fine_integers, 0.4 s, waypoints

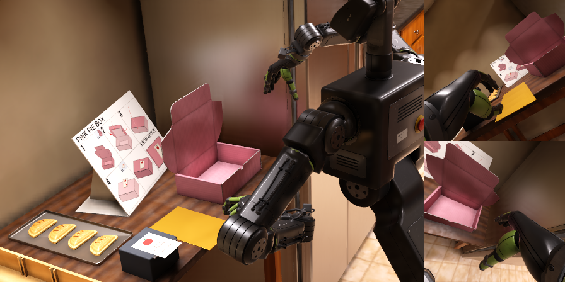R 446 -125 298, 0 0 -100, 100 0 0, 96, tips 15 -12 123, 21 106 124, 4 106 125, -13 107 122, -28 104 102. L 307 263 77, 77 16 -62, -61 -10 -78, 35, tips 15 -22 124, 24 -72 125, 6 -73 125, -10 -40 66, -21 -39 59. Base. Camera -747 1290 992, 67 -62 -41, -70 -71 -9
44592,-12538,29802,-22208,-22209,32,9600,1495,-1202,12307,2112,10564,12424,395,10632,12533,-1255,10667,12163,-2815,10435,10223,30726,26281,7723,-17935,15059,-7047,3523,1506,-2207,12392,2362,-7202,12524,586,-7258,12482,-1008,-4034,6633,-2142,-3915,5916,0,0,0

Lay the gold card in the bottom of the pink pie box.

44581,-12534,29806,-22213,-22211,52,9600,1492,-1200,12307,2112,10562,12425,393,10631,12533,-1256,10666,12164,-2816,10434,10224,31958,26450,1982,-15598,13075,-8836,3573,1519,-2173,12398,2352,-7233,12521,583,-7277,12488,-1012,-4041,6653,-2116,-3913,5900,11,15,1
